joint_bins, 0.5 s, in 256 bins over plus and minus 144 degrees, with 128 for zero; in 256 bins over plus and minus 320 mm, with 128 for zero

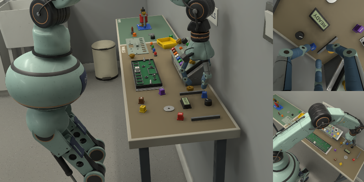R joints 32 45 76 4 54 -140, 498 -325 58, -1 0 -100, -25 97 1, 47, tips 0 -32 147, 27 15 146, -27 16 146. Torso joints 289. Base. Camera 231 -1361 542, 4 90 -43, 99 -8 -7

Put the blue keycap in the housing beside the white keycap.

128 131 124 128 129 128 84 128 128 128 128 128 128 128 128 128 128 128 128 128
